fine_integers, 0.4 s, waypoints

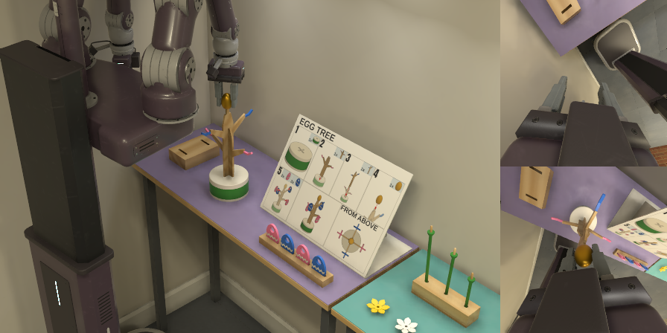R 417 -27 1090, 1 0 -100, 49 -87 0, 32. L 275 242 1091, 1 0 -100, -76 -66 -1, 61. Base. Camera -990 -1382 2130, 62 56 -54, 67 -74 0
41712,-2672,108976,-30379,-7993,-96,3211,27521,24249,109067,-28531,13024,-58,6108,0,0,0

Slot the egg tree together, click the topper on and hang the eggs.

41689,-2728,107897,-30380,-7993,-102,2215,27520,24247,109069,-28528,13022,-58,6108,7,-7,0
